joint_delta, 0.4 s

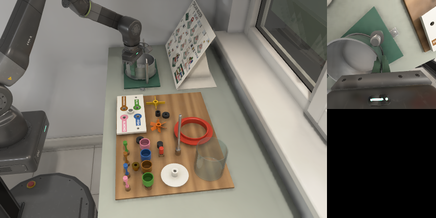R joints -41 52 72 0 55 71, 541 329 52, 0 0 -100, -51 -86 0, 4. Torso joints 458. Base. Camera 541 -761 773, 10 74 -66, 99 -12 0

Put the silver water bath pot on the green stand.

R500501498500502501512 B500500500
